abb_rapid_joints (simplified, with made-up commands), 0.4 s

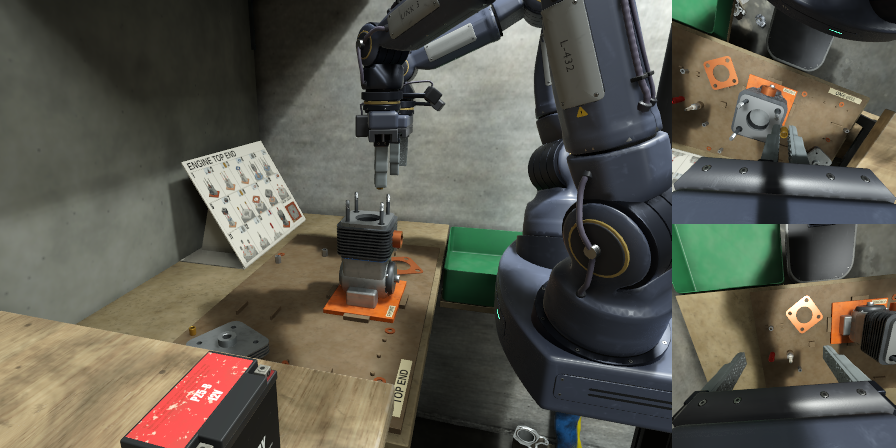R joints -22 12 -29 102 -16 66 0, 410 -293 1051, 0 0 -100, 0 100 0, 110. L joints -45 29 -9 92 -12 72 57, 395 -5 1077, 0 1 -100, -26 97 1, 11. Torso joints 529. Base. Camera 242 742 1242, 29 -91 -31, -95 -30 -1
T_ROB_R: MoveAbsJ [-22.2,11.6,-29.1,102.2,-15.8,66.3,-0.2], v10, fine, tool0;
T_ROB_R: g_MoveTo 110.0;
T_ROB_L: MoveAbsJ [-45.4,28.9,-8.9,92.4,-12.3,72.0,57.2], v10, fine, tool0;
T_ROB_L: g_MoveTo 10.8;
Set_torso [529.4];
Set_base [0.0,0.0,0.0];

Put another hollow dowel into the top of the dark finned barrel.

T_ROB_L: MoveAbsJ [-45.8,31.2,-8.6,92.7,-12.0,69.5,58.5], v60, fine, tool0;
T_ROB_L: g_MoveTo 0.0;
Set_base [0.1,0.0,0.0];
